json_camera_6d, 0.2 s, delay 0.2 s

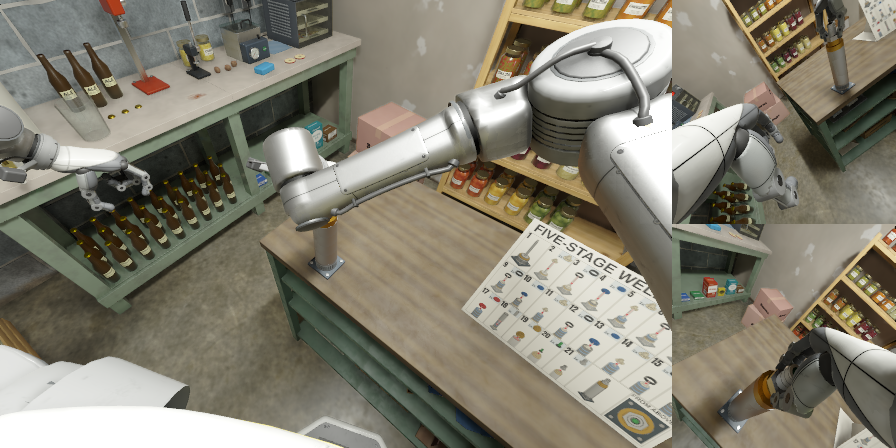R -27 -43 645, 0 64 77, 46 -68 57, 31, tips 15 26 134, 26 72 135, 8 74 135, -11 45 61. L -463 -53 641, 5 69 72, -73 52 -45, 37, tips 13 -14 128, 16 -88 129, 7 -47 80, -11 -43 71. Base. Camera 708, 0 -65 -76
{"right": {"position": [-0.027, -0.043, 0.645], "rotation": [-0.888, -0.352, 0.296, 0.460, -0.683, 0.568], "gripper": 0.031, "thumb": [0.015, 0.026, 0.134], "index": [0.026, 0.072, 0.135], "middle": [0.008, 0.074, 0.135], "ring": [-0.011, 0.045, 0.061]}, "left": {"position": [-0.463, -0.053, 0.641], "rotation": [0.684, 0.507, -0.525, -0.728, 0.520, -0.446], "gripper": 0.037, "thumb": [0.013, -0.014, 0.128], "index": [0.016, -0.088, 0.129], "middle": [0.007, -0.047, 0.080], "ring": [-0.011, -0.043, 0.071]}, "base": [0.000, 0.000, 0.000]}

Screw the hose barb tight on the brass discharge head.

{"right": {"position": [-0.028, -0.043, 0.646], "rotation": [-0.805, -0.451, 0.384, 0.593, -0.621, 0.513], "gripper": 0.015, "thumb": [0.017, 0.056, 0.124], "index": [0.024, 0.059, 0.131], "middle": [0.006, 0.059, 0.129], "ring": [-0.011, 0.046, 0.060]}, "left": {"position": [-0.464, -0.053, 0.641], "rotation": [0.684, 0.507, -0.525, -0.728, 0.520, -0.446], "gripper": 0.037, "thumb": [0.013, -0.014, 0.128], "index": [0.016, -0.088, 0.129], "middle": [0.007, -0.047, 0.080], "ring": [-0.011, -0.044, 0.070]}, "base": [0.000, 0.000, 0.000]}
